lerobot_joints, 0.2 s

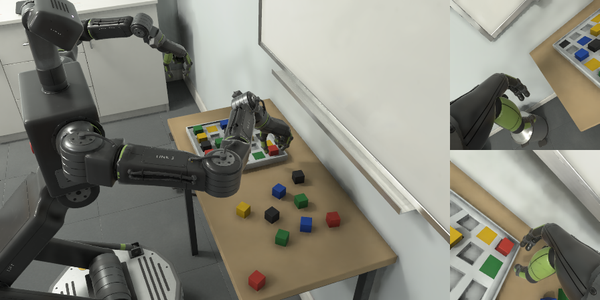R joints 82 32 -85 90 50 -72 64, 600 -116 825, 1 1 -100, 100 -2 1, 36, tips 16 21 124, 24 73 125, 7 72 125, -10 42 58, -22 40 54. L joints 96 82 -86 121 75 -68 37, 442 339 912, 0 0 -100, -100 9 0, 37, tips 15 -21 124, 23 -73 125, 6 -73 125, -10 -41 66, -21 -39 59. Torso joints 297. Base. Camera 45 -1077 1669, 30 74 -61, 92 -40 -3
{"right_j1.pos": 82.0, "right_j2.pos": 31.6, "right_j3.pos": -84.8, "right_j4.pos": 89.5, "right_j5.pos": 50.1, "right_j6.pos": -72.0, "right_j7.pos": 64.0, "right_grip.pos": 38, "right_thumb_x.pos": 15.7, "right_thumb_y.pos": 21.5, "right_thumb_z.pos": 124.3, "right_index_x.pos": 23.7, "right_index_y.pos": 72.5, "right_index_z.pos": 125.4, "right_middle_x.pos": 6.6, "right_middle_y.pos": 72.5, "right_middle_z.pos": 125.1, "right_ring_x.pos": -9.8, "right_ring_y.pos": 42.2, "right_ring_z.pos": 58.4, "right_little_x.pos": -21.8, "right_little_y.pos": 40.3, "right_little_z.pos": 53.7, "left_j1.pos": 96.3, "left_j2.pos": 82.5, "left_j3.pos": -85.9, "left_j4.pos": 121.4, "left_j5.pos": 74.9, "left_j6.pos": -67.7, "left_j7.pos": 36.8, "left_grip.pos": 39, "left_thumb_x.pos": 15.0, "left_thumb_y.pos": -20.7, "left_thumb_z.pos": 124.1, "left_index_x.pos": 23.4, "left_index_y.pos": -72.9, "left_index_z.pos": 125.0, "left_middle_x.pos": 6.2, "left_middle_y.pos": -72.8, "left_middle_z.pos": 125.4, "left_ring_x.pos": -9.8, "left_ring_y.pos": -40.6, "left_ring_z.pos": 66.1, "left_little_x.pos": -21.4, "left_little_y.pos": -39.3, "left_little_z.pos": 59.1, "t1.pos": 297.2, "forward.pos": 0.0, "left.pos": 0.0, "turn_left.pos": 0.0}

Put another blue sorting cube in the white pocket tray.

{"right_j1.pos": 82.3, "right_j2.pos": 41.6, "right_j3.pos": -84.6, "right_j4.pos": 95.6, "right_j5.pos": 55.6, "right_j6.pos": -66.4, "right_j7.pos": 53.4, "right_grip.pos": 38, "right_thumb_x.pos": 14.8, "right_thumb_y.pos": 21.2, "right_thumb_z.pos": 124.3, "right_index_x.pos": 23.5, "right_index_y.pos": 72.1, "right_index_z.pos": 125.4, "right_middle_x.pos": 6.3, "right_middle_y.pos": 72.1, "right_middle_z.pos": 125.0, "right_ring_x.pos": -9.8, "right_ring_y.pos": 41.2, "right_ring_z.pos": 62.4, "right_little_x.pos": -21.7, "right_little_y.pos": 39.2, "right_little_z.pos": 57.7, "left_j1.pos": 96.3, "left_j2.pos": 82.4, "left_j3.pos": -85.8, "left_j4.pos": 121.3, "left_j5.pos": 74.9, "left_j6.pos": -67.8, "left_j7.pos": 36.7, "left_grip.pos": 38, "left_thumb_x.pos": 15.2, "left_thumb_y.pos": -20.5, "left_thumb_z.pos": 124.1, "left_index_x.pos": 23.4, "left_index_y.pos": -72.5, "left_index_z.pos": 124.9, "left_middle_x.pos": 6.1, "left_middle_y.pos": -72.7, "left_middle_z.pos": 125.4, "left_ring_x.pos": -9.8, "left_ring_y.pos": -40.6, "left_ring_z.pos": 66.2, "left_little_x.pos": -21.3, "left_little_y.pos": -39.5, "left_little_z.pos": 59.1, "t1.pos": 296.8, "forward.pos": -0.3, "left.pos": -0.2, "turn_left.pos": 0.0}
